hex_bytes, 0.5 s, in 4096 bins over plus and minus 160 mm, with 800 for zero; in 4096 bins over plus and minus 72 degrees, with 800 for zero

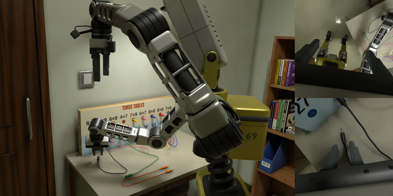R -237 614 1214, -6 88 47, 99 0 13, 26. L -151 145 864, 0 100 0, 9 0 100, 110. Base. Camera 668, 1 25 97, 100 -3 0

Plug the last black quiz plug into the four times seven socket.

80F7F2A0F800800800C32800800800800800800000800800800
